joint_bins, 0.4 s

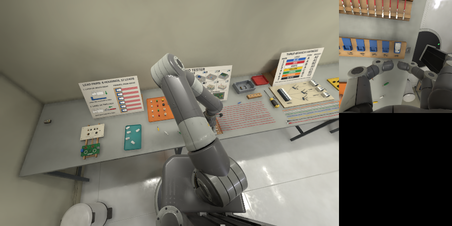R joints -31 66 -46 123 73 48 75, 440 -95 77, -6 -2 -100, -97 -22 6, 7, tips 0 -16 158, 30 124 157, 0 14 160, -30 124 157. Torso joints 914. Base. Camera 9 157 988, 53 0 -85, 1 -100 0

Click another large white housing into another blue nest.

75 108 127 139 112 121 164 12 128 128 128 128 128 128 128 128 128 128 128 128 128 128 128 128
